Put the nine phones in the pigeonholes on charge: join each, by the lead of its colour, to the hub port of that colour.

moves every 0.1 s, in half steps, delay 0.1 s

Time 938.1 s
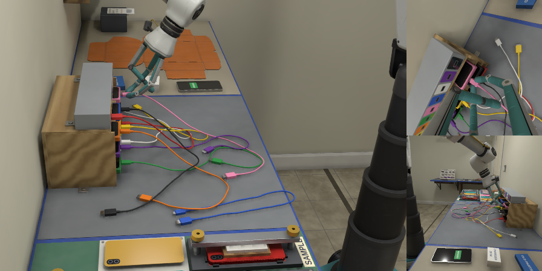C530 R456653567447584491584554512036t500553654i510502697m489504697e536557645

R495496497
R493494497
R492494497
R490494497
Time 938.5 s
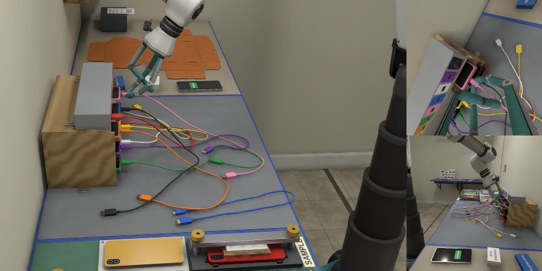C530 R456653567447584491584554512037t500553654i510502698m489504697e536557645

R490496497
R487496496
R487498496
R487498496
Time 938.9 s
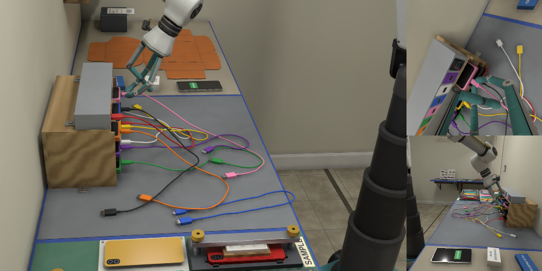C530 R455652567447584491584554512038t500553654i510504698m490506698e535557645

R487498496
hold
hold
hold
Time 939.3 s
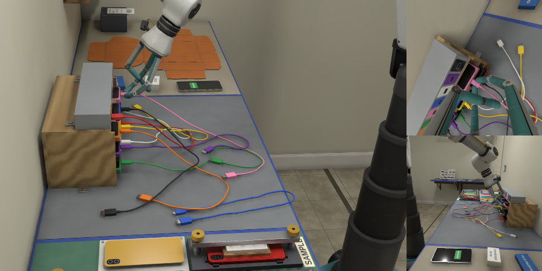C530 R454653567447585491584553512038t500553654i510505698m490508698e535557644

Ri507504500m495503500
Ri512507500m492504500
Ri512507499m490505500
Ri505503500m495502500
Ri497499501m501498501
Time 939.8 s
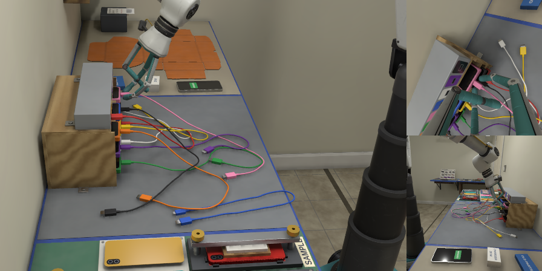C530 R452653567447584491584554512052t500553654i520511697m482512698e535557644

Ri494497502m504497501
Rm504497501
hold
hold
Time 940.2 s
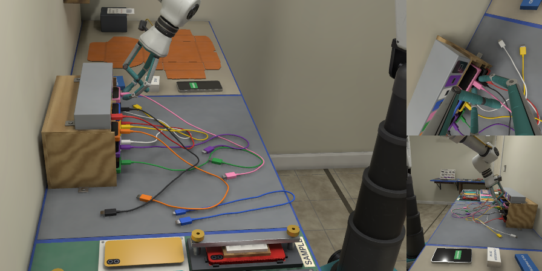C530 R453653567447584491583554512046t500553654i516509699m485509699e535557644

hold
R508494501
R514490500
R527484502
R541476504
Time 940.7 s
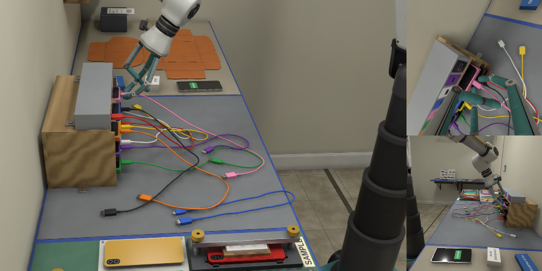C530 R453652567447584490583554512046t500553654i516509699m485509699e535557644

R570462506
R598450506
R623448496
R639454484500498502500
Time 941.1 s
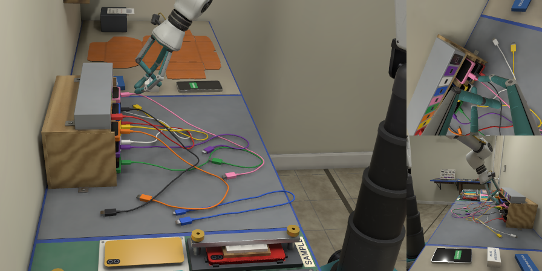C530 R463647568447584490583554512046t500553654i516509699m485509699e538555649

R640464461e512488514
R635474440
R615482412
R595492389502498502500
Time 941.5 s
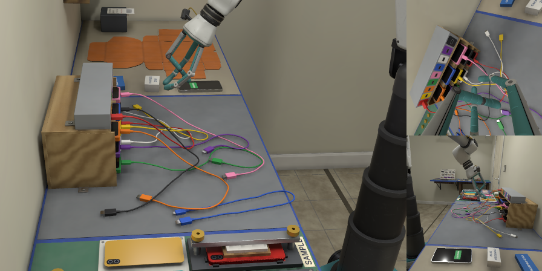C530 R483642562446583490583555512046t500553654i516509699m485509699e541553652

R576498372
R565502361e425534378
R558504356500498502500e429532363
R554504355e437532358
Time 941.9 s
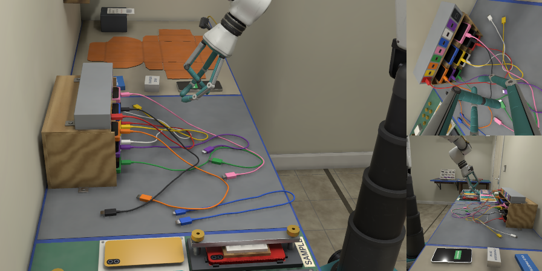C530 R494642543446583490582555513046t500553654i516509699m485509699e531558638

R554504355500498502500e446532352
R552506355500498502500e456532353
R550506355
R544510356500498502500
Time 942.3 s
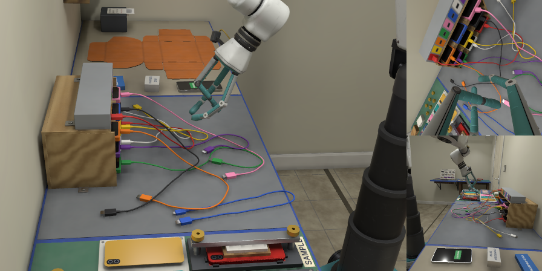C530 R502643519445583490582556514046t500553654i516509699m485509699e520564610

R521520366
R493532380500498502500
R462542405
R439548428498498502500
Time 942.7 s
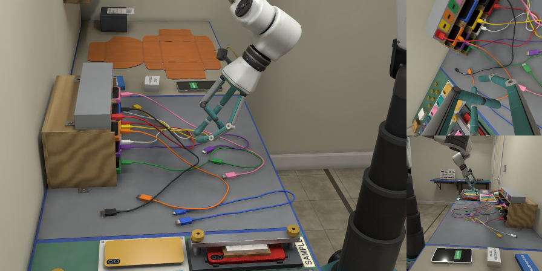C530 R503647500444583490581557515046t500553654i516509699m485509699e519569591

R425552444e505518465
R416554454
R415554456
R413554458
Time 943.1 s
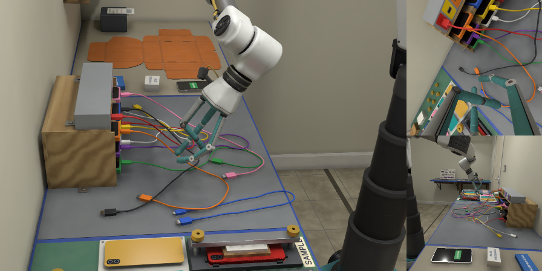C530 R490655492444582489581557515046t500553654i516509699m485509699e519572585

R413554458
R413554460
R420550461
R430544466
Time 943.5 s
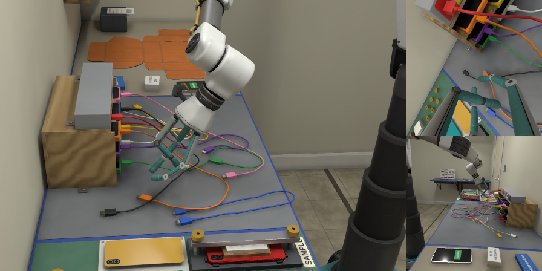C530 R478663486444582489581557515046t500553654i516509699m485509699e520574580

R443536472
R454528476
R465520483
R476514487
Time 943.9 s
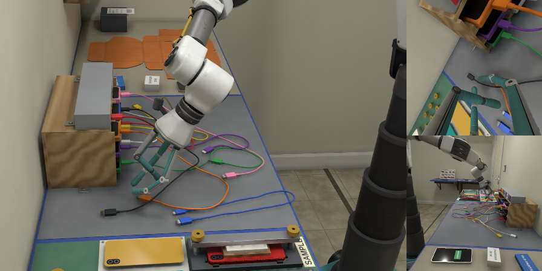C530 R469669482444582489581557515046t500553654i516509699m485509699e522578573

R487508494500500502500
R493504495
R499500496
hold
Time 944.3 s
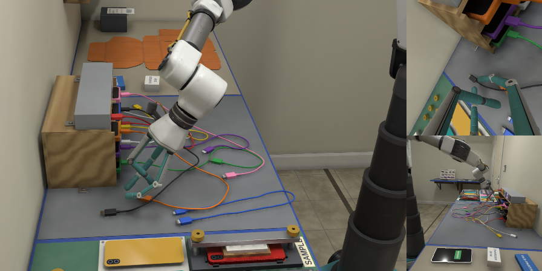C530 R466671481444582489580557515046t500553654i516509699m485509699e523578571

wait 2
R493504495500498500500
R482512486
R469524478500496500500
R462532473
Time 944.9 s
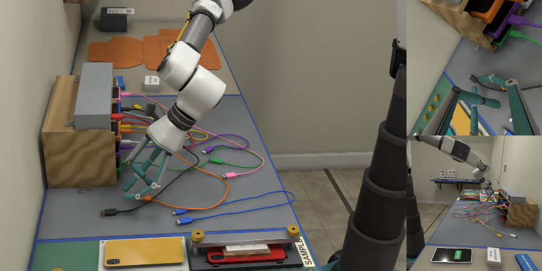C530 R465672480444582489580557516046t500553654i516509699m485509699e524579569

R464536475
R473536480
R484532486498498502500
R493530495
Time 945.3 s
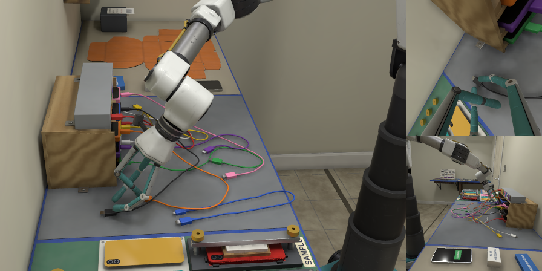C530 R460677477444582488580557517046t500553654i516509699m485509699e526581564

R500524498
R502520500
R502512500
R502508500m500500501
